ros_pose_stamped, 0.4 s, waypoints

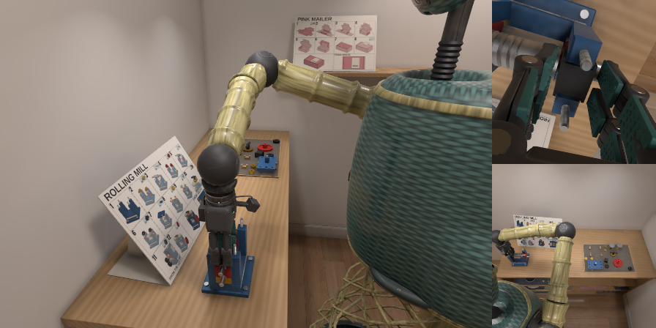R 386 370 137, 0 0 -100, -44 90 0, 41. Base. Camera 43 771 624, 51 -74 -44, -83 -56 -1
pose: {position: {x: 0.3862, y: 0.3704, z: 0.1369}, orientation: {x: 0.226, y: -0.974, z: -0.002, w: 0.000}}
gripper: {position: 0.0411}
base: {forward: 0.0000, left: 0.0000, turn_left: 0.000}

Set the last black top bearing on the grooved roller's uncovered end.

pose: {position: {x: 0.3894, y: 0.3628, z: 0.1928}, orientation: {x: 0.226, y: -0.974, z: -0.002, w: 0.000}}
gripper: {position: 0.0441}
